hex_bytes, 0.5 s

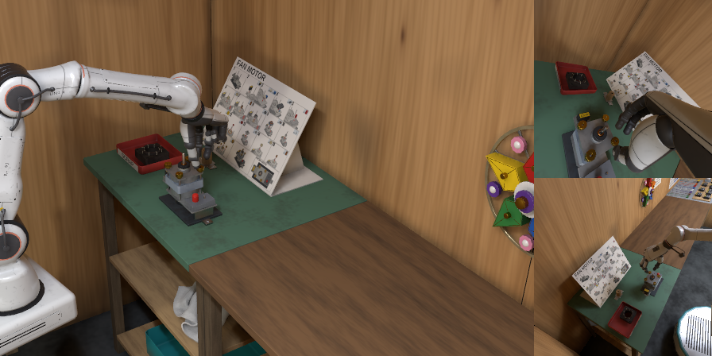R -171 1061 1985, 1 100 4, 31 -4 95, 33, tips 18 41 176, 35 94 177, 8 95 178, -15 58 85, -31 57 77. Camera 1217, 1 49 87, 100 -2 0

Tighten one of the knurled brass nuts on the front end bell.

9EA7EC6B980D8203E4BC280C8078007FD7E48088017EE8058047E98488087F283E
